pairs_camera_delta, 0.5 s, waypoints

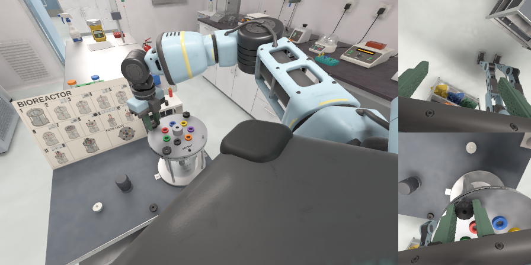R -164 -30 585, 0 71 71, 58 -58 58, 26. L -443 337 -2, 0 70 71, 65 -54 53, 110. Base. Head -49 45. Camera 622, 0 -70 -71

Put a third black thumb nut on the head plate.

R: position x=+0 y=+1 z=+1 rotation rx=+0.0 ry=+13.6 rz=+13.5 grip=-13 | L: position x=+0 y=+0 z=+1 rotation rx=-0.1 ry=+0.1 rz=+0.0 | base forward=+0 left=+0 turn_left=+0.0
